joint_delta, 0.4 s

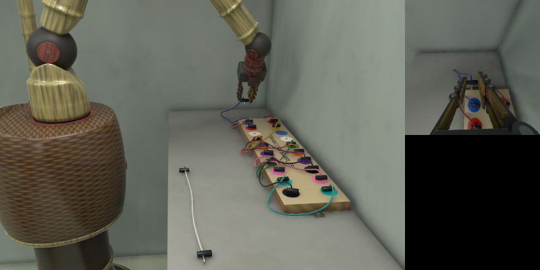R joints 9 24 35 81 58 49 53, 687 73 119, 21 62 -76, 96 -29 3, 28. Torso joints 206. Base. Camera 55 -1056 475, 35 86 -37, 93 -37 0

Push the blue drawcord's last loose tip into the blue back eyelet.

R625589494423499608405498
